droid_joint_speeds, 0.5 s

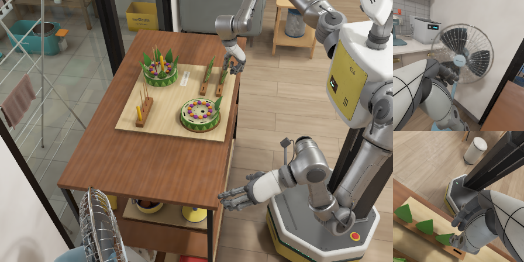R joints 82 89 -85 133 109 -78 -104, 461 -366 114, 37 -14 -92, -86 32 -39, 16, tips 16 35 134, 25 66 136, 7 67 135, -10 43 71. L joints 24 24 14 136 25 -100 67, 600 341 229, 50 -53 -68, -78 -62 -9, 104, tips 9 10 133, 25 -112 135, 7 -113 135, -11 -113 131. Torso joints 691. Camera 792 962 1155, -9 -68 -73, -99 16 -3

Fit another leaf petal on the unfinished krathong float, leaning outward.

[-0.14, -0.10, -0.05, -0.13, -0.13, 0.10, -0.08, 0.85, 0.000, 0.000, 0.000, 0.000, 0.000, 0.000, 0.000, 0.000, 0.000, 0.000, 0.000, 0.000, 0.00, 0.00, 0.00, 0.00, 0.00, 0.00, 0.00, 0.00, 0.000, 0.000, 0.000, 0.000, 0.000, 0.000, 0.000, 0.000, 0.000, 0.000, 0.000, 0.000, 0.000]
